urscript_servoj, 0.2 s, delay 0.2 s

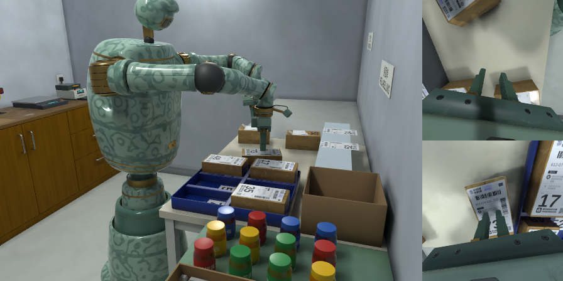R joints 100 -5 -107 69 124 -89 -96, 496 72 88, -1 0 -100, 26 -97 -1, 15. L joints 96 64 -93 125 108 -93 -22, 438 258 137, 17 -8 -98, -91 37 -18, 32. Torso joints 292. Base. Camera 737 -1071 475, -35 89 -30, 93 36 -2
servoj([1.7519, -0.0860, -1.8617, 1.1995, 2.1658, -1.5530, -1.6831]) # right
rq_move(220) # right
servoj([1.6815, 1.1250, -1.6144, 2.1883, 1.8779, -1.6308, -0.3873]) # left
rq_move(181) # left
set_torso([0.292])
set_base([0.000, 0.000, 0.0000])

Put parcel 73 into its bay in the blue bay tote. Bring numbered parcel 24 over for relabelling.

servoj([1.8838, -0.0070, -1.9012, 1.4908, 1.9521, -1.3936, -1.4970]) # right
rq_move(70) # right
servoj([1.6901, 1.1980, -1.5972, 2.0071, 2.2241, -1.8483, -1.0173]) # left
rq_move(107) # left
